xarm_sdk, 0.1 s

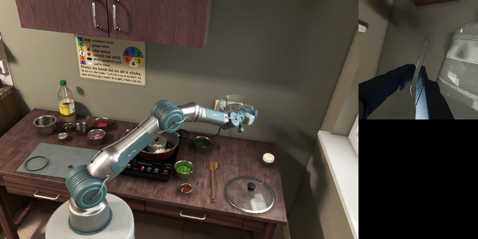R 397 -872 303, 54 -81 -21, 83 55 2, 8. Base. Camera -858 -83 1142, 81 -24 -54, -26 -97 5
arm.set_servo_cartesian([397.0, -871.5, 303.0, 174.7, 78.1, 118.3])
arm.set_gripper_position(76)
base.move(0.0, 0.0, 0.0)

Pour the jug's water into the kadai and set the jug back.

arm.set_servo_cartesian([393.5, -838.6, 308.9, 169.9, 77.5, 118.9])
arm.set_gripper_position(0)
base.move(0.1, -0.2, 0.0)
